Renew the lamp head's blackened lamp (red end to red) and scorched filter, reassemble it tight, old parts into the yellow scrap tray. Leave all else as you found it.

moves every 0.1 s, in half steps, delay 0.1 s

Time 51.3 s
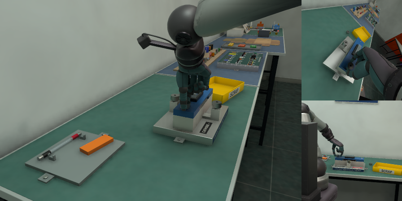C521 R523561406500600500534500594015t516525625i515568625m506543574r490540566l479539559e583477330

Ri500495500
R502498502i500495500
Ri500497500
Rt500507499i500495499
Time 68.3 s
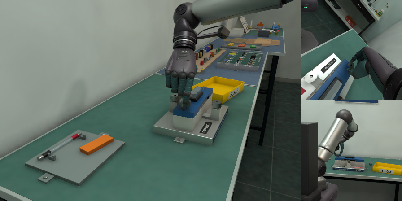C521 R522560406500600500481500402010t514530624i515565625m507545563r490543556l478542551e597485391

R504498499t502514496i503484495
R504500499500508500500t501505499i501494499
R504502499500542500500t500499500i500501500
R504500499500580500500t500497500i500503500
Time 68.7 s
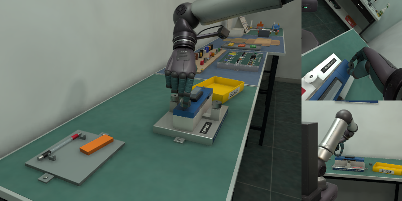C521 R522560406500600500475500403011t514529624i515565626m507545563r490543556l478542551e598484391

R504500499500610500500t501496500i500505500
R502500500500620502500
R502500500500622502500t501497500i500502500m500499503r500498502l500499502
R502500502500622502500t500498500m500498507r500499504l500499503
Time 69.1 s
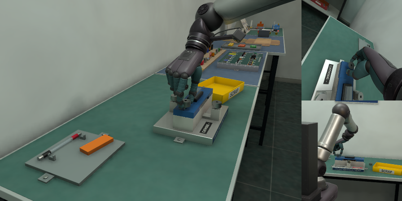C521 R522560405500600500420500440017t515525624i515570626m507545563r490543556l478542551e609473380

R502500502500622500500m500498507r500498507l501498506
R502498500500620500500t500499500m500499507l500499504
R502498500500608502500m500500502r500499503l500500503
R504498499502594502500m500500502r500500502l500500502
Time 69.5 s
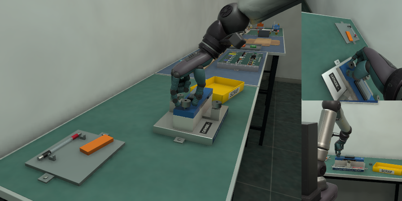C521 R522561405501600499400501507017t515524624i515570626m507543571r490541562l478540557e613466364

R502498500502584502500m500500502r500500502
R502498500502580500500
R500498500502578500500r500500502l501500501
R502498500502576500500m499501502
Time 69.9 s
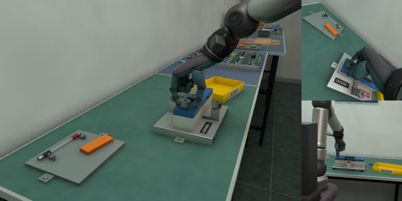C521 R523561405501600499416501554017t515524624i515570626m507543573r490541564l478540558e611464352

R502498500502580500500l501500501e453510421
R502496500502586500500r500499501
R500496502502594500500l500499501
R500496502504604499500
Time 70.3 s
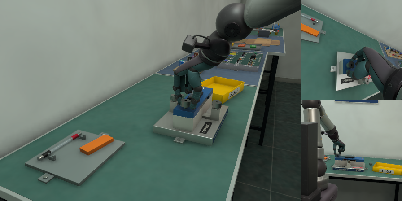C521 R522561405500600498453501588018t515524624i515570626m506543574r490540566l479539559e602466339

R502496502504614499500
R502496500504620499500
R502498500502622500500
R502500500500622498500
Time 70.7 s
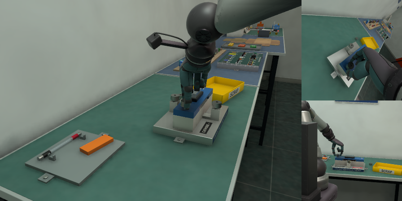C521 R522560406499600500512500599018t515524624i515570626m506543574r490540566l478539560e590473330

R502500500500608498500
R504502499500572498500
hold
R504500499
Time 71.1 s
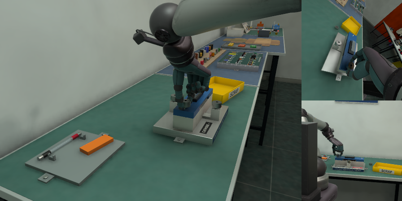C521 R522561406500600501564500577018t515524624i515570626m506543574r490540566l478539560e574484328

hold
hold
Rt500504500i500494500
hold
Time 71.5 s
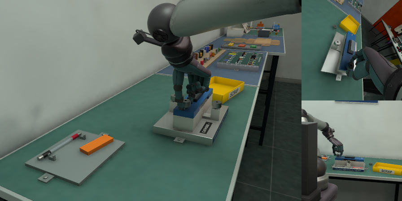C521 R522561406500600500565500576017t515524624i515569626m506543574r490540566l478539560e573485329

Rt500504500i500494500
Rt500504500i500494500
Rt500504499i500494498m500500499
Rt501511497i502487496m500500497r500501498l501501498
Rt502519494i503481493r500500497
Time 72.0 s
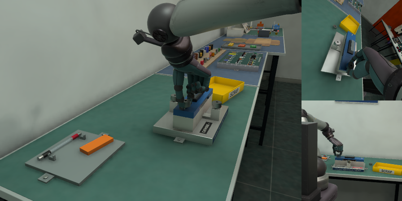C521 R522561406500600500565500576011t515528624i515564625m506544573r490540566l478539559e573486329

Rt502519494i503481493m500500497l501501497
Rt502520494i503480493m500500497r500500497
Rt502519494m500500497r500500497l501500498
Rm500500497r500500497l500500498
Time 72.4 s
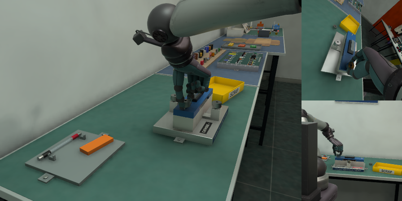C521 R522561406500600500565500576010t515529624i515563625m506544570r490540562l479540556e573486329

Rm500500497r500500497l500500498
R504496499500488500500
R504494499500452500500m500500497r500501497l500501498
R504492501498414500500
R502490502498390500500m500500497r500501498l500501498
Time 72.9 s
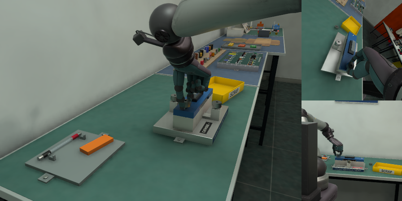C521 R522561406500600500558500581009t516529624i515563625m506544567r490540559l479540554e575484328

R502490500500382500500
R502492500500380502500t500519494m500501498r500501498l500501498
R502498498500382502500
R504498499500390502500
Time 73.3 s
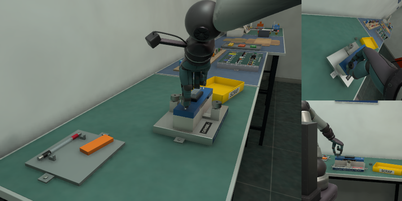C521 R522560405501600499494501600010t516529624i515563625m506544564r490541557l478541552e592471331

R504498499500398502500r499502499
R502496502500424502500
R503494504502456502500
hold
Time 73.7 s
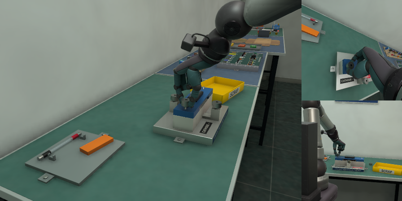C521 R522560406501600500434501576010t516529624i515563625m506545563r490543556l478542551e607465344

R504498499500496502500
hold
hold
R500496500
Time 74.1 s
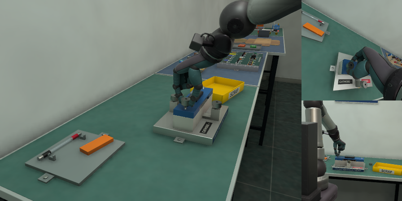C521 R522559405500600500431500573010t516529624i515563625m506545563r489543556l478542551e608464344

R494478499500498500500
R481464495500492500500
R452470490500478500500t499519494
R424492485500466500500
